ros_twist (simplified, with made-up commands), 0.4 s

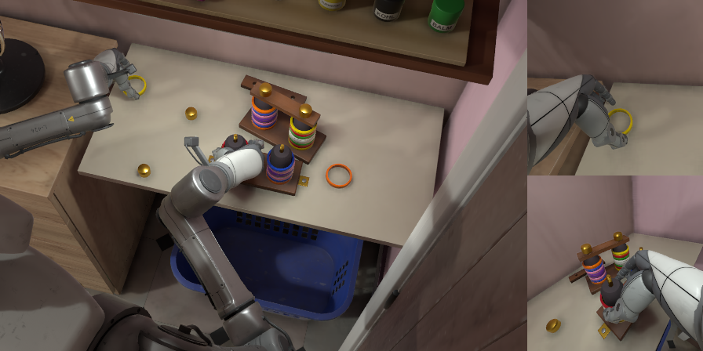R 603 -57 92, 52 46 -72, 64 -76 -3, 38, tips 12 11 134, 16 84 135, 7 47 76, -11 43 68. L 684 271 26, 26 -27 -93, -70 -71 1, 44, tips 12 -9 134, 16 -92 136, 7 -47 80, -11 -44 71. Base. Camera 13 -385 1287, 41 18 -89, 44 -90 2

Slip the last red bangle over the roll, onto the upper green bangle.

right_twist: {linear: {x: 0.000, y: -0.001, z: 0.015}, angular: {x: 0.00, y: 0.00, z: 0.00}}
right_gripper: {position: 0.041}
right_thumb: {thumb_x: 0.000, thumb_y: -0.010, thumb_z: 0.000}
right_index: {index_x: 0.000, index_y: 0.005, index_z: -0.002}
right_middle: {middle_x: 0.000, middle_y: 0.000, middle_z: 0.000}
right_ring: {ring_x: 0.000, ring_y: 0.000, ring_z: 0.000}
left_twist: {linear: {x: 0.000, y: 0.003, z: -0.025}, angular: {x: 0.00, y: 0.00, z: 0.00}}
left_gripper: {position: 0.036}
left_thumb: {thumb_x: 0.000, thumb_y: -0.006, thumb_z: 0.000}
left_index: {index_x: 0.000, index_y: 0.011, index_z: 0.000}
left_middle: {middle_x: 0.000, middle_y: 0.000, middle_z: 0.000}
left_ring: {ring_x: 0.000, ring_y: 0.000, ring_z: 0.000}
cmd_vel: {linear: {x: 0.000, y: 0.000}, angular: {z: 0.000}}
